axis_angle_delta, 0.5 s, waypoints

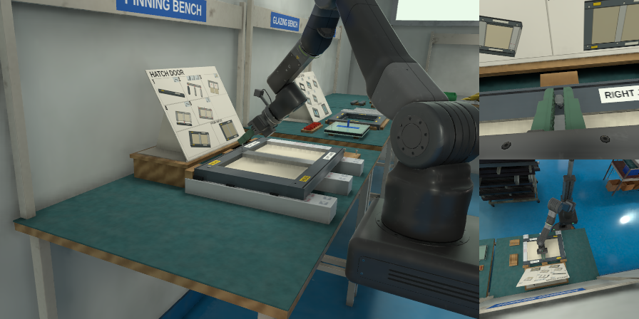R 641 -381 900, 73 2 -68, 3 -100 0, 10. Base. Camera 56 779 1202, 44 -86 -28, -88 -47 4

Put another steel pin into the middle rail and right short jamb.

position: -0.1 0.0 -1.6; gripper: 0.0
base: 0.0 0.0 0.0
